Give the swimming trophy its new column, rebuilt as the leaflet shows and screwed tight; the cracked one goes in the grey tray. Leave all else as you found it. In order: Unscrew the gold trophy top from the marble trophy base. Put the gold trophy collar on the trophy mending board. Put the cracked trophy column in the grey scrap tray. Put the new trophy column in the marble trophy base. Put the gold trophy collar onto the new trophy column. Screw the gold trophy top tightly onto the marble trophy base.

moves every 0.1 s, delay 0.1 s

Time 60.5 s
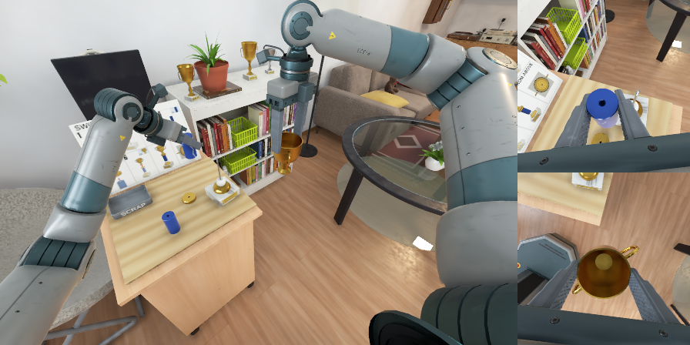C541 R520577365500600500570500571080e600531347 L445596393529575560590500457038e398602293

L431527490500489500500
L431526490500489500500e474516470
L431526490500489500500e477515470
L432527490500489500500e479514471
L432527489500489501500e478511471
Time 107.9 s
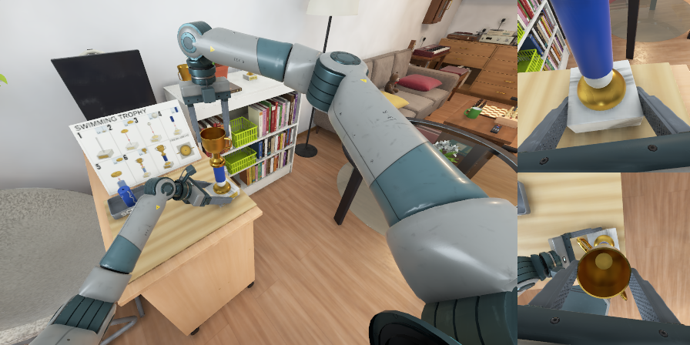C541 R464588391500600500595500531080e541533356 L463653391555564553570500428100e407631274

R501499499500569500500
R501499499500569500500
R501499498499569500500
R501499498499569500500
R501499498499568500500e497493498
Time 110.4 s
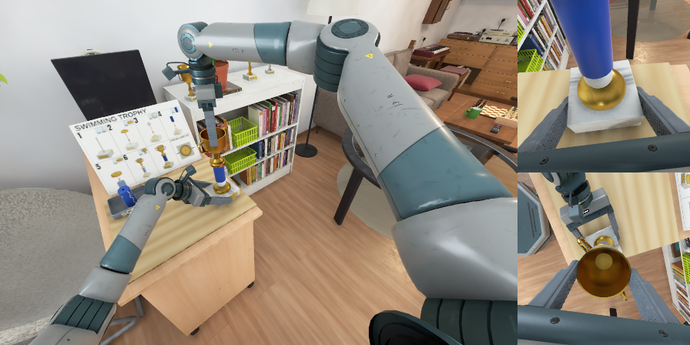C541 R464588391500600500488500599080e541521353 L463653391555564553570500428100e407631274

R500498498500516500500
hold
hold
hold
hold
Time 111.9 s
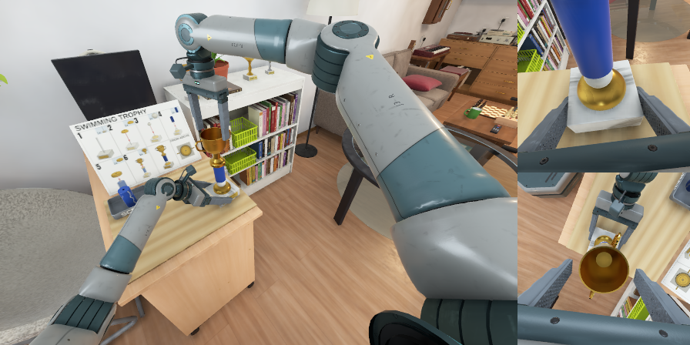C541 R464584391500600500412501547102e540521353 L463653391555564553570500428100e407631274

R501499499500429501500
R501500499501429500500
R500499499501429500500
R500499499501428500500
R500499499500428500500
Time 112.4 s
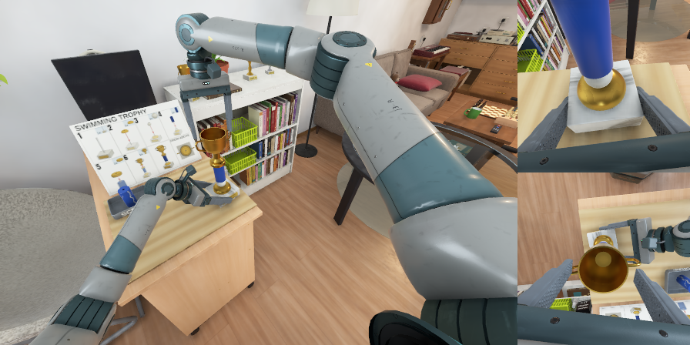C541 R464584391500600500414500449102e541525354 L463653391555564554570500428100e407631274

R500499499500428500500
R501499499500428500500
R501499498500428500500
R501499498500428501500
R500499499500429501500
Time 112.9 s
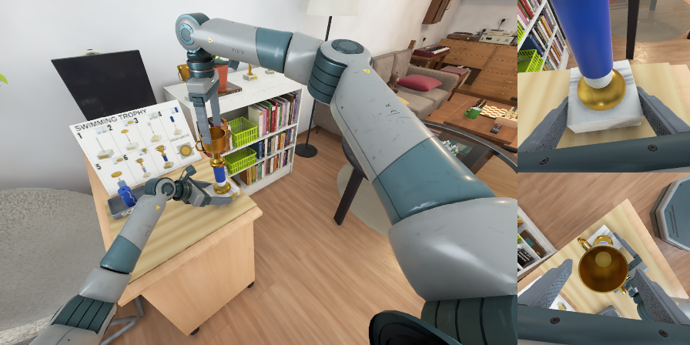C541 R464584391500600500499500400102e541528355 L463653391555564554570500428100e407631274

R500499499500429501500e497503500
R500499499500429500500
R500499498501428500500
R500500498501430500500
R501507498500443500500
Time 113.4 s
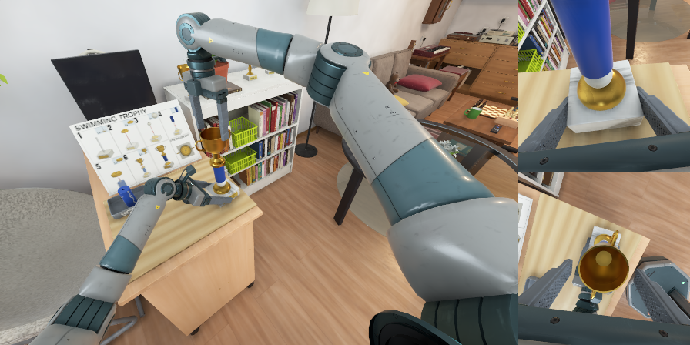C541 R464584391500600500585500447102e541530356 L463653391555564554570500428100e407631274

R501514499500459500500
R501514499500477500500
R500509499500489500500
hold
hold
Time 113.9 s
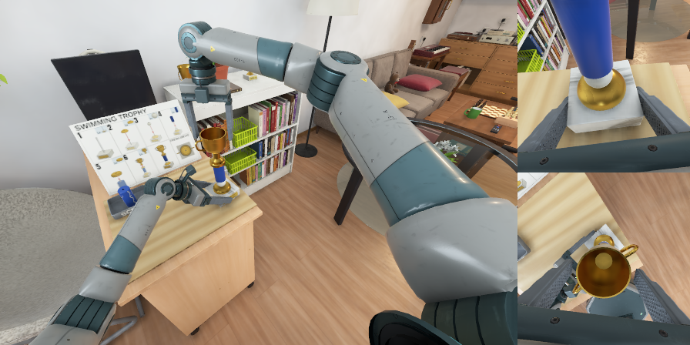C541 R464588391500600500600500492102e541533356 L463653391555564554570500428100e407631274

hold
R501499499500500500460
R501499499500500500460
R501499498500500500460
R501499498501500500460
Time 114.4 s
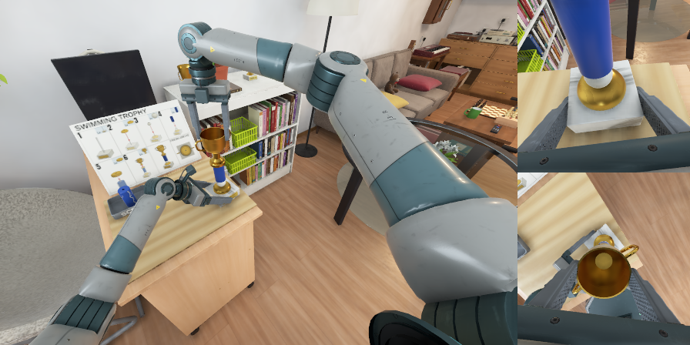C541 R464588391500600499600500493080e541533356 L463653391555564554570500428100e407631274

R501499499501502500490
R501499499500508500490
R501499499500518500490
R501499499500536500500
R501499499500553500500
R501499499500565500500
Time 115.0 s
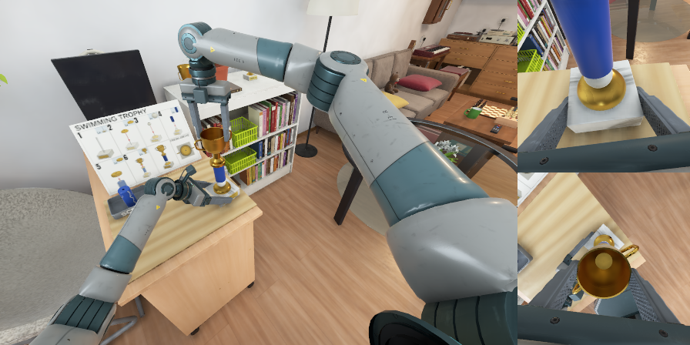C541 R464588391500600500597500475080e541533356 L463653391555564554570500428100e407631274

R501499498500570500500
R501499498500572499500
R501499498500572499500
R501498498500572499500
R501498498499571499500
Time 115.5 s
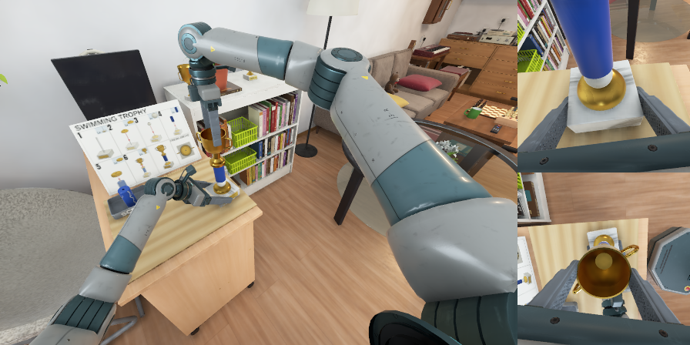C541 R464588391500600500534500406080e542532356 L463653391555564554570500428100e407631274

R501498498499571500500e496493498
R501498498499571500500
R501498498499572500500
R501498498499572500500
R501498498499572500500
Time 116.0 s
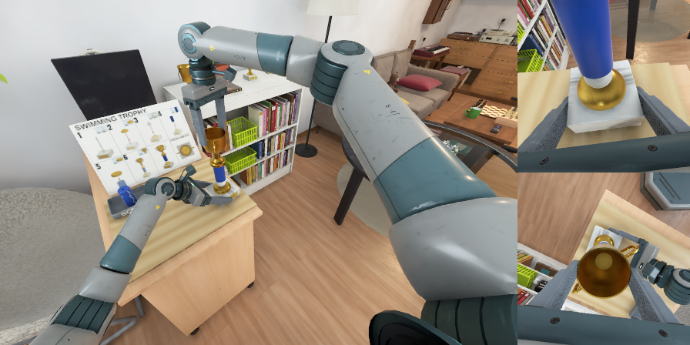C541 R464588391500600501438500422080e542528355 L463653391555564554570500429100e407631274

R501498497499571500500
R500498497499571500500
R500498497499571500500
R500498498499571501500
R500498498499571501500
